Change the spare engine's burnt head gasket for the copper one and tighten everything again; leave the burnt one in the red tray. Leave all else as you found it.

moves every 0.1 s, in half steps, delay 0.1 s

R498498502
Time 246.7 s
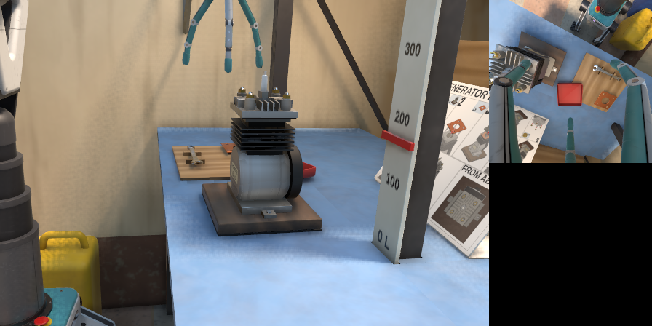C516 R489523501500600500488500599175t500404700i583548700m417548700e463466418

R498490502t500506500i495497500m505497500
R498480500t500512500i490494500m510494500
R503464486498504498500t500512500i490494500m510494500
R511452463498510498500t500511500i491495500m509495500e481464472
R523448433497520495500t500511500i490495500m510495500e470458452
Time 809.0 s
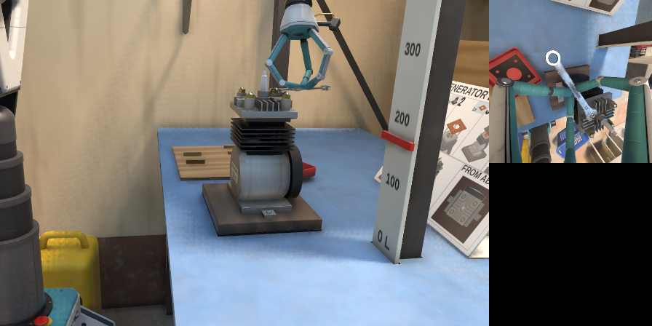C516 R531539491507593463462469413006t500496666i516509669m494502667e465455454

R501498508
R502496511
R502496511
R504496513
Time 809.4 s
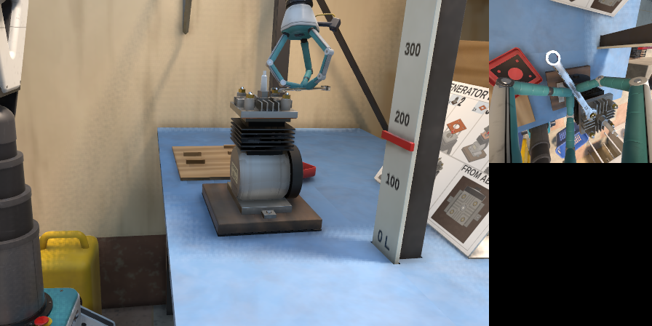C516 R532539492507593463462469413006t500496666i516509669m494502667e466456455

R504496513
R506494513
R506492513
hold
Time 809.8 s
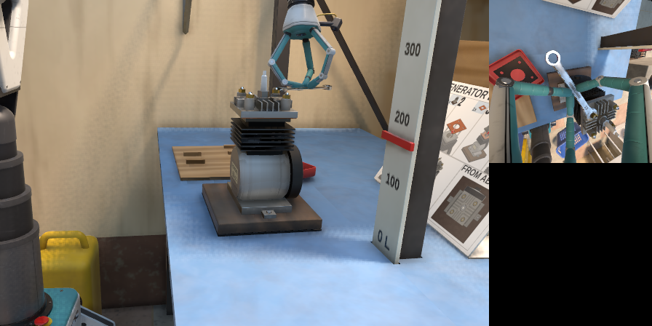C516 R533539494507593463462469413006t500496666i515509669m494502667e466457457

R501494506
hold
hold
hold
R498486502
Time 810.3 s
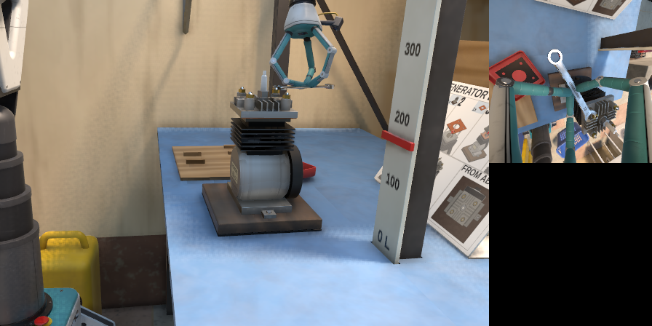C516 R534538495507593463462469413005t500496666i515509669m494502667e466457459

R498470502
R498438502
R498412498
R505402472500498498500
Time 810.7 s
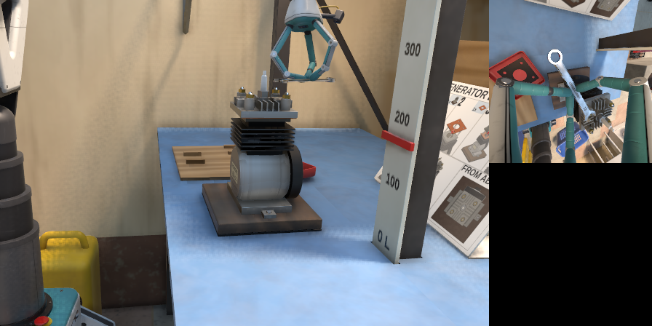C516 R534533495507593463462469413005t500496666i515509669m494502667e465456459

R511412443
R520456412
R522504402
R518552424498498500500
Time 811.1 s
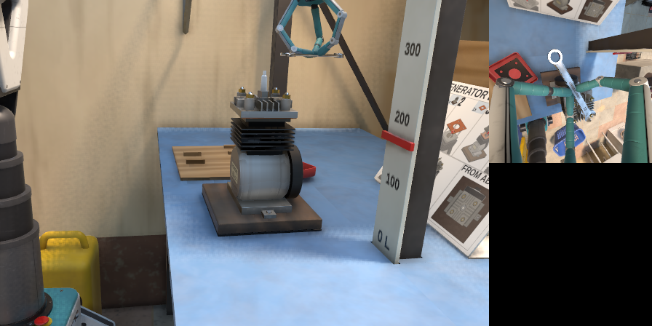C516 R536521486509593464463469412005t500496666i515509669m494502667e463449453

R510578457
R501574484
R498558498
R496540501500500498500
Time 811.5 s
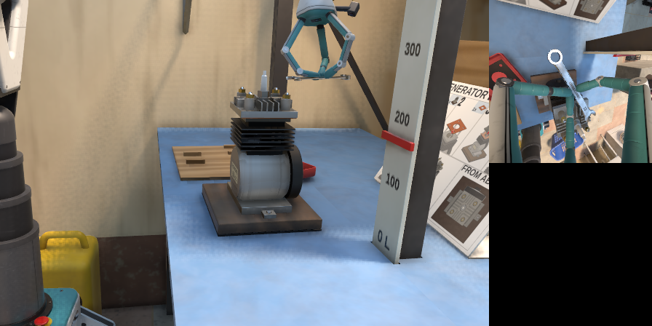C516 R539532478509593463464469412005t500496666i515509669m494502667e465453446

R495530503
R496518501
hold
hold
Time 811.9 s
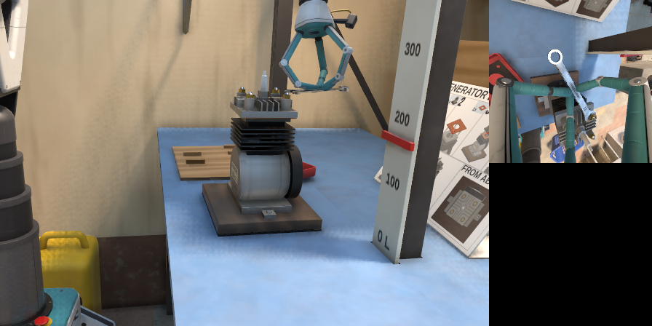C516 R538538478509593463463469412005t500496666i515509669m494502667e465455445

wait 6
R498498500
R496498497500502502500
R497500495
R495500493
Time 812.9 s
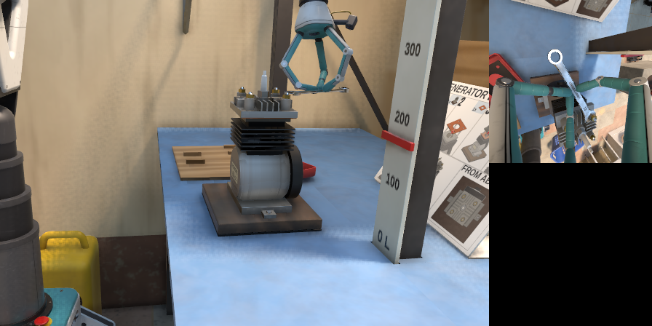C516 R538538477509593464463469412005t500496666i515509669m494502667e466456445

R495500495
R492498497
R492496501e498494502
R491496502e500498502
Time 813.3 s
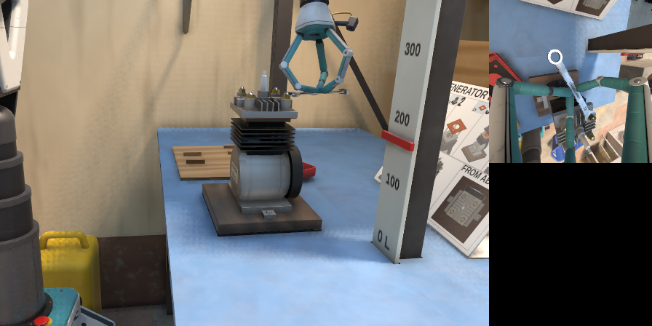C516 R538539476508593463463469413005t500496666i515509669m494502667e466456444

R489496504498498500500e499496504
R486498508498492500500
R484498509500486500500
R484496511500482500500
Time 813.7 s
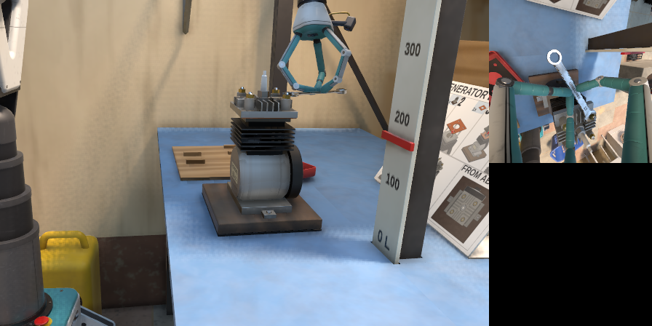C516 R537539477509593463464468412006t500496666i515509669m494502667e465454444

R484496511500480500500
R484496511500480500500
R482496509500480500500
R482496507500482500500
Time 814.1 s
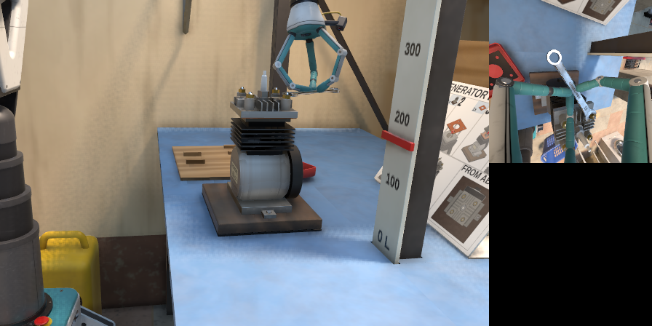C516 R535539478513593464474468409006t500496666i515509669m494502667e464452441

R484496507500484500500
R487498506500486500500
R487498502500488500500
R490498498500492500500
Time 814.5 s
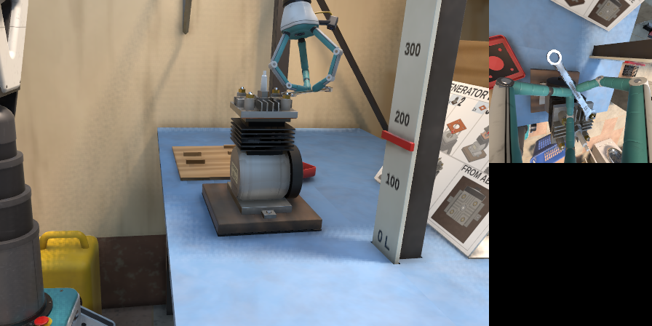C516 R533538479516593466483468407006t500496666i515509669m494502667e463451439

R493498495
R495498493500498500500
R495498493
R495498493
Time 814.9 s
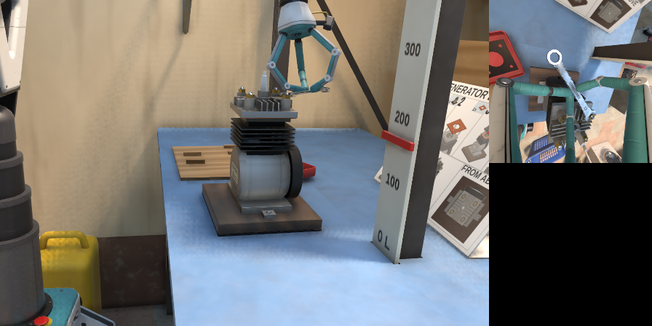C516 R532539478517593466486469406005t500496666i515509669m494502667e463450437

R495498495
hold
hold
hold
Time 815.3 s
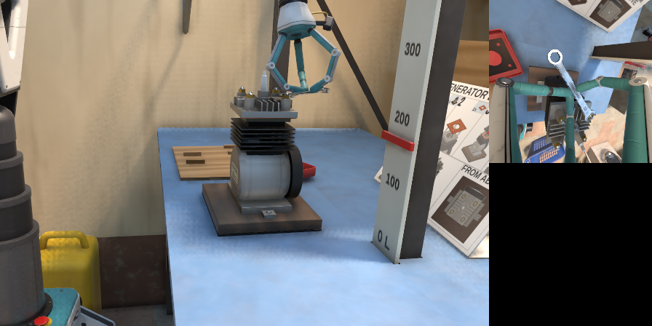C516 R532539477517593466486469406005t500496666i515509669m494502667e463450435

hold
R500496500500504500500
R502496498500508500500
R505498497500510500500
R505498497500512500500
R505498497500512500500
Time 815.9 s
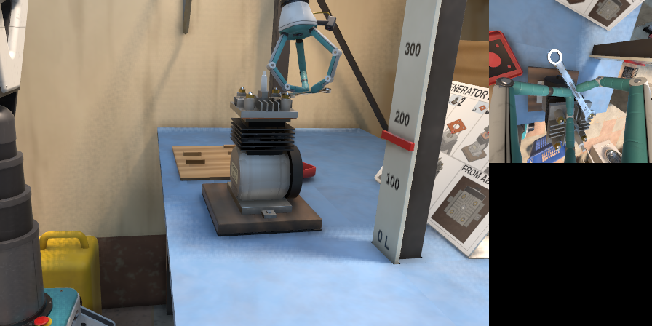C516 R532539477516593466483469407005t500496666i515509669m494502667e463450436

R505496497500512500500
R505496495500512500500
R507496495500512500500
R507498493500512500500
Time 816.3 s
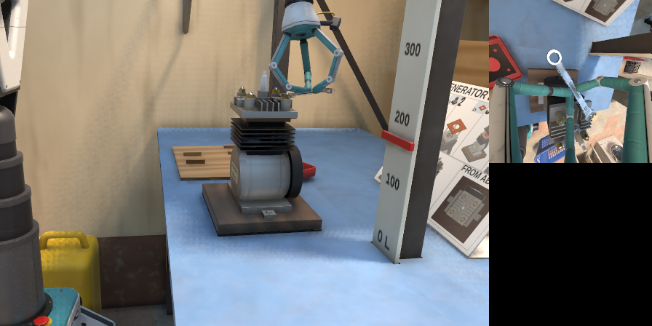C516 R533539476514593465477469408006t500496666i515509669m494502667e463452437

R510496492502512500500
R510496490502514500500
R512498490500514500500
R512498488500514500500
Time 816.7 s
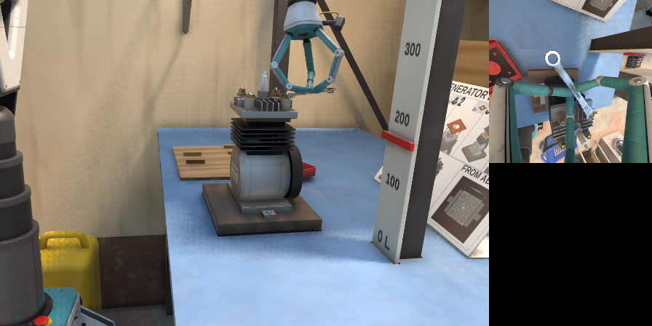C516 R533539476511593465471469409006t500496666i515509669m494502667e464452438

R512498488500514500500
R513498486502514500500
R513498486502514502500
R513498486502514502500
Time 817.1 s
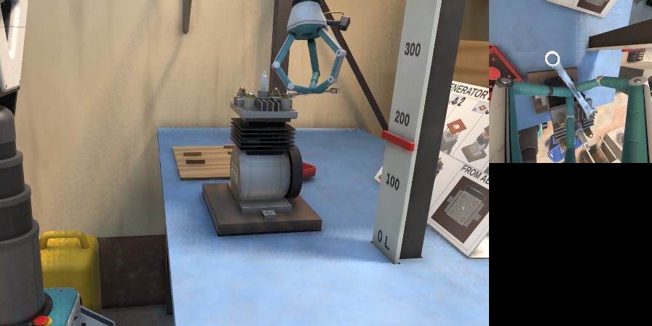C516 R534539475509593464465469412006t500496665i515509669m494502667e464454440

R513498486500514500500
R513498486500514500500
R511498486500514500500
R511498486502514500500
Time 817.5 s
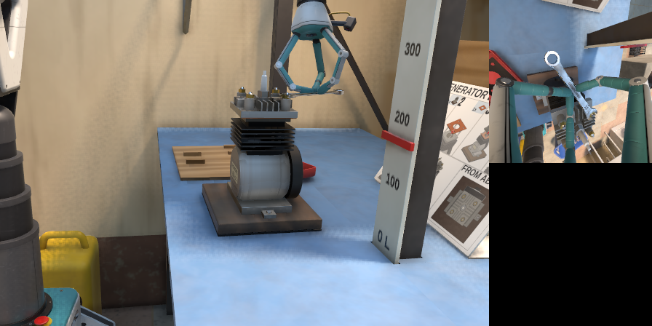C516 R535539474506593464459469414006t500496665i515509669m494502667e465455441

R511498484502514500500
R511498484502514500500
R511498484502514500500
R511498484502514500500
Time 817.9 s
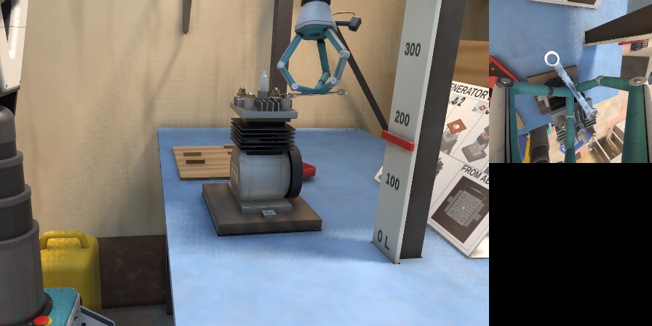C516 R536539473503593464454470417006t500496666i516508669m494502667e465456442

R511498484502514502500
R511498482500514502500
R511498482500516500500
R510498481500516500500
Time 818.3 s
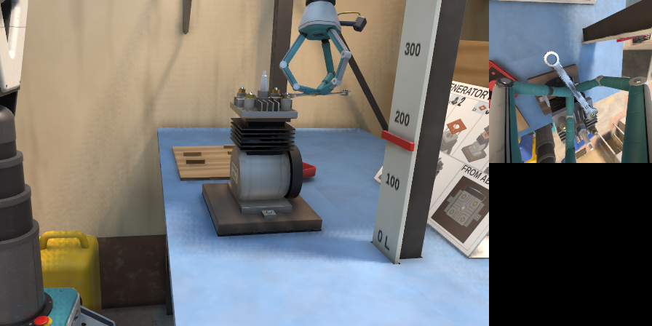C516 R537539472500594465448470420006t500496666i516508669m494502667e466458443

R498498502500498500500
hold
hold
hold
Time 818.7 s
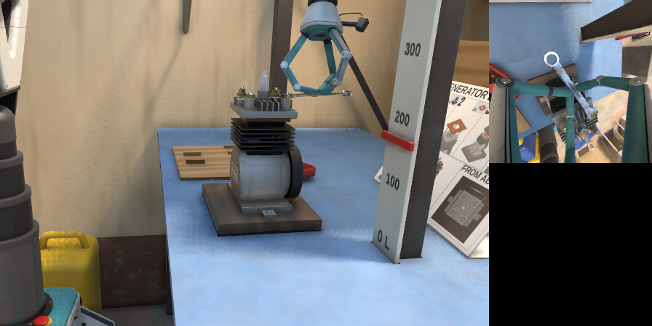C516 R537539472500593464447469421006t500496666i516509669m494502667e466458443

hold
hold
R498496500500498500500
R495498503498494500500
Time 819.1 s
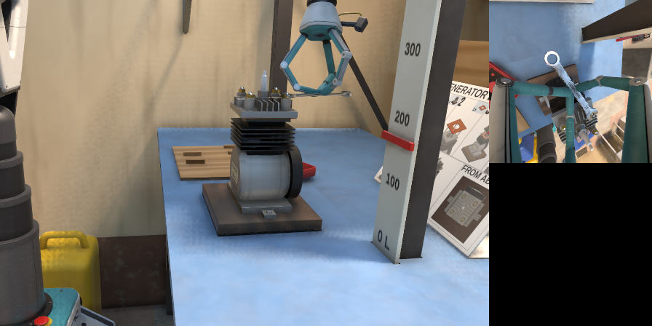C516 R537539472500593464448470420006t500496666i516509669m494502667e466458443

R493498505496490497500
R493498507496488497500
R492496509496488497500
R494496509
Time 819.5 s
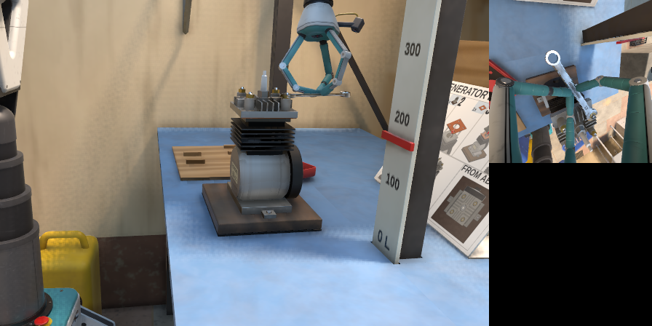C516 R537539472503593463452469418006t500496666i516509669m494502667e466457443

R496496509
R501496508
R502496509
R504496511
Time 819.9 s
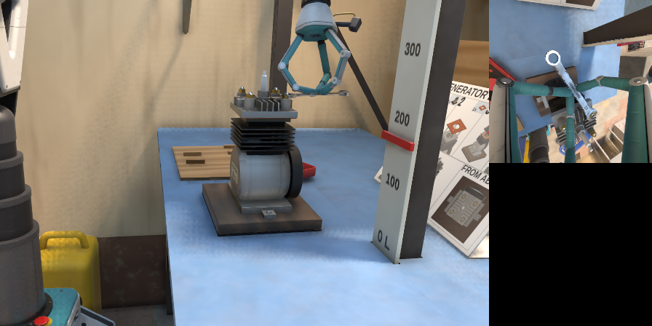C516 R537539473504593462454468417006t500496666i516509669m494502667e466456443

R504496511
R504496511
R506494511
R506492511
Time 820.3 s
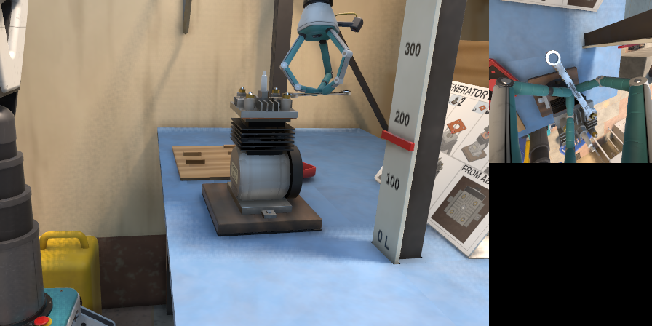C516 R538539474504593462454468417006t500496666i516509669m494502667e466457445

R506492511
R502494509
hold
hold
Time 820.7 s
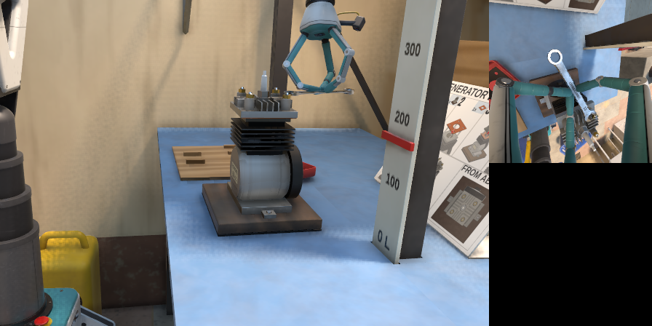C516 R539538476504593462454468417005t500496666i515509669m494502667e466458448

hold
R498484502
R498468502
R498436502
R491412504500494500500
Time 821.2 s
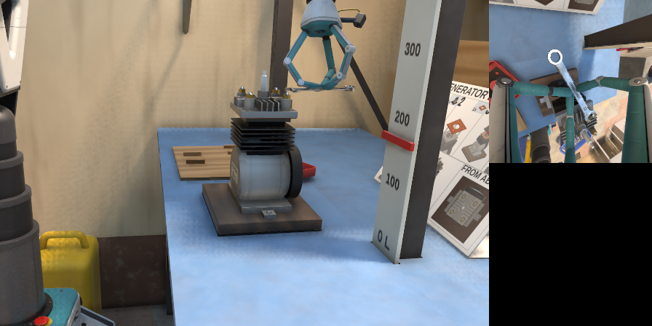C516 R539536476504593462454468417005t500496666i515509669m494502667e466457448

R463402514500472500500
R429410523500444500500
R392436535500424500500
R366464542500416500500e453428402
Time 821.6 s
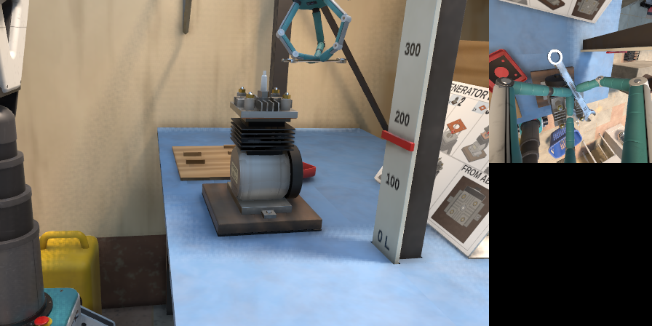C516 R534521478511593464470469410005t500496666i515509669m494502667e463448444

R355486548500412500500e454444408
R350494552500412500500e456456417
R348498551500412502500e461470424
R351500550502412502500e466482431
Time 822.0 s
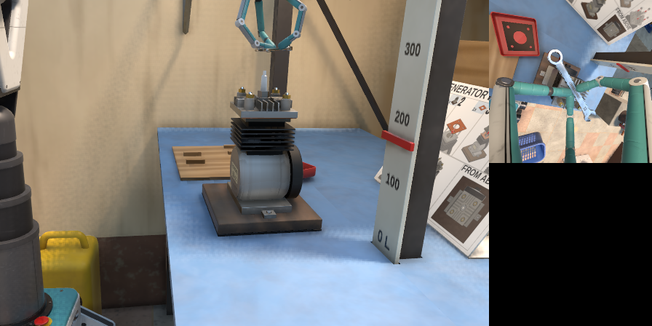C516 R512519486528592473515468406005t500496666i515509669m494502667e455436428

R359516545502412502500e474496434
R375534540502414502500
R409562528500422502500
R446582517500436502500
